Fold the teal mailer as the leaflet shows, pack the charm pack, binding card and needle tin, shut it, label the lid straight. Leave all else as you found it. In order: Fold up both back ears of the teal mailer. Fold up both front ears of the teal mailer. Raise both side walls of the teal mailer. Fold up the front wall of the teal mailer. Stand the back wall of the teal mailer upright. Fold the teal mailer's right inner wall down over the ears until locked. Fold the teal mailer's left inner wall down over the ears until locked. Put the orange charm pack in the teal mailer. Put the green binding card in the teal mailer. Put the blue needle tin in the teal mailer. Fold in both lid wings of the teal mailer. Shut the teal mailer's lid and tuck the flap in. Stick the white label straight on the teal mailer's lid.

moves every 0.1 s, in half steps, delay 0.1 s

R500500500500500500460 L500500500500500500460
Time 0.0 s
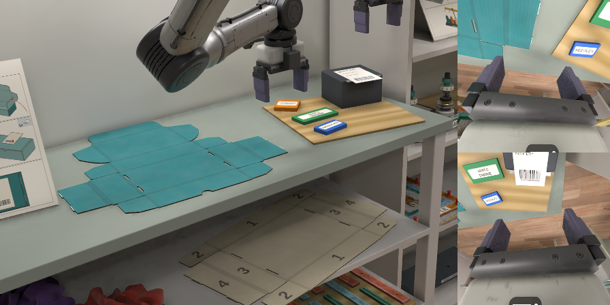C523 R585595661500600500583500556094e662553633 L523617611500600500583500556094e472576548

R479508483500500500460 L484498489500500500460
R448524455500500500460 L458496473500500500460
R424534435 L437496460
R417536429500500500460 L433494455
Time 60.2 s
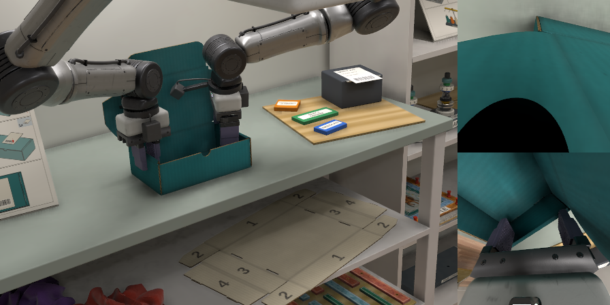C523 R492634602496598522485478596079e570571613 L451639573500600500584500554017e416567504

L498514496509500487500
L499514497514498478500
L499514497504498493500
L499514497493500510492e505500518
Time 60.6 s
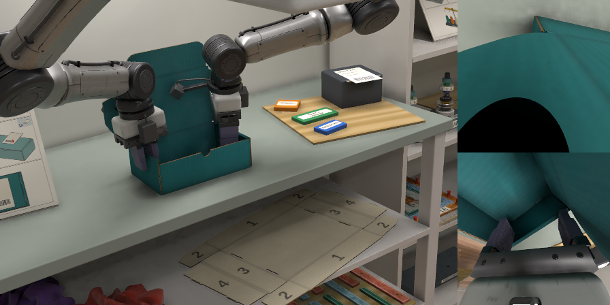C523 R492634602496598522485478596079e570571613 L451639573507600504584493554016e415567502

L499514497499500502500
L501514498510500485500
L499514497503500495500
L498514496493500510500
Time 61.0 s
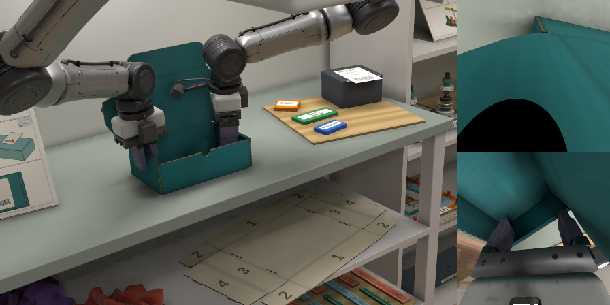C523 R492634602496598522485478596079e570571613 L451639573507600504584493554013e414567502

L499514497499500502500
L499514497510500485492
L499514497503500495500
L498514496492500512500
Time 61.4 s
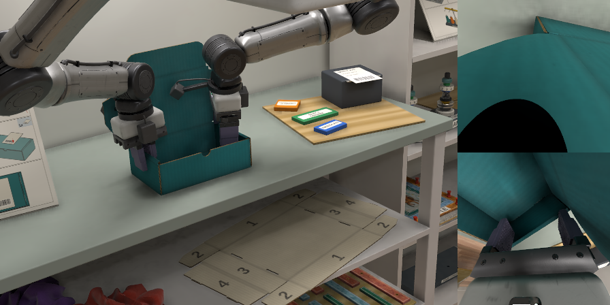C523 R492634602496598522485478596079e570571613 L451639573506600504584493554011e414567502

L499512497491500513496
hold
hold
L501512498500500500496
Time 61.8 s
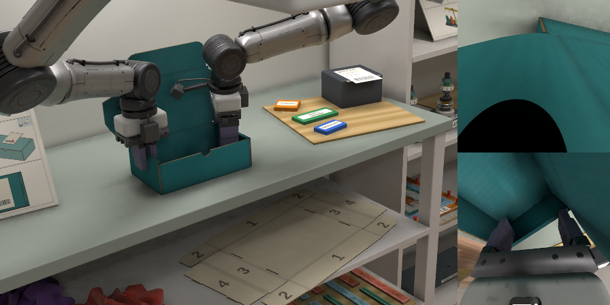C523 R492634602496598522485478596079e570571613 L451639573500600500584500554010e415567504

hold
hold
hold
L501512498500498500510
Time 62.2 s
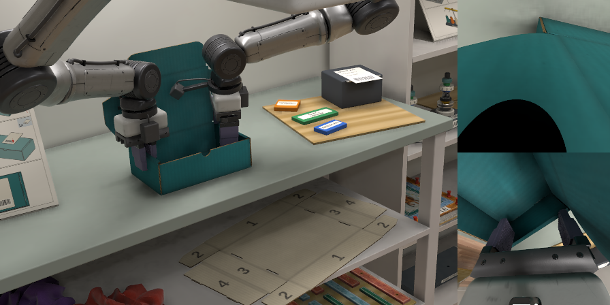C523 R492634602496598522485478596079e570571613 L451639573500600500584500554009e415567504

L501512498500498500506
hold
hold
hold
